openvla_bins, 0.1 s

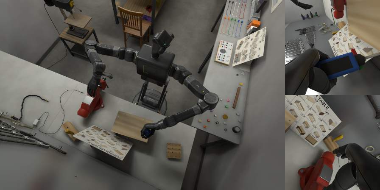R -365 -41 1167, -15 34 93, -41 83 -37, 96, tips 15 -12 123, 21 105 124, 4 106 125, -13 107 121, -28 104 102. L 16 296 1033, -46 88 12, 86 47 -19, 3, tips 11 -35 122, 21 -60 123, 5 -46 122, -13 -55 120, -28 -55 109. Base. Camera 1380, -1 -41 -91

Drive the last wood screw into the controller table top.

128 128 128 128 128 128 254 128 128 128 128 128 128 128 128 128 128 128 128 128 128 128 128 128 128 128 128 128 0 128 128 128 128 128 128 128 128 128 128 128 128 128 128 128 128 128 128
